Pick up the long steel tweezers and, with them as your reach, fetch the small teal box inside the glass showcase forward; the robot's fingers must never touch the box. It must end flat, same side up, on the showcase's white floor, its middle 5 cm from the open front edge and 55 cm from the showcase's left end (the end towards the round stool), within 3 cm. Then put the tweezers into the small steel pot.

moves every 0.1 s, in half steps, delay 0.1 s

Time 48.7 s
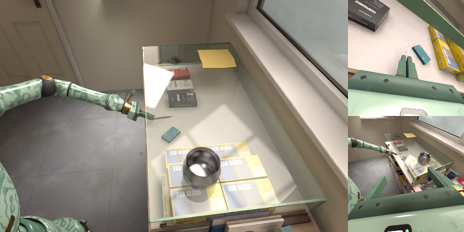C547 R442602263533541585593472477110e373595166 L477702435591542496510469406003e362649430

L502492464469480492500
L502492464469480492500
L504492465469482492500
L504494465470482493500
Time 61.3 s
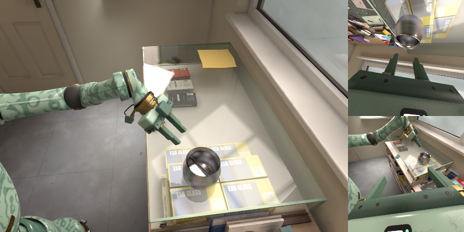C547 R442602263533541585593472477110e373595166 L508628347569567473536501593039e416629391

hold
hold
hold
hold
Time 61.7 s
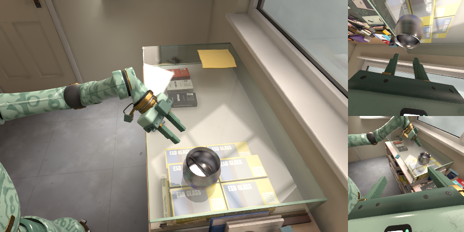C547 R442602263533541585593472477110e373595166 L508627348569567473536501593039e416629392

hold
hold
hold
hold
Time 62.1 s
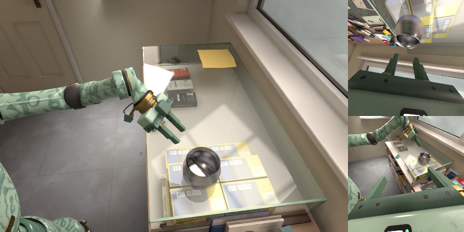C547 R442602263533541585593472477110e373595166 L508627348569567473536501593039e416629392

hold
hold
hold
hold
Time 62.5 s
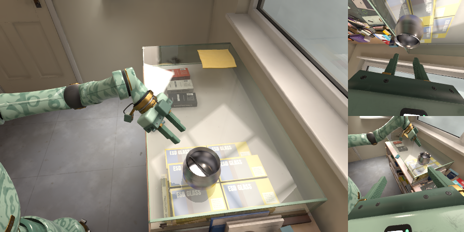C547 R442602263533541585593472477110e373595166 L508627348569567473536501593039e416629392

done
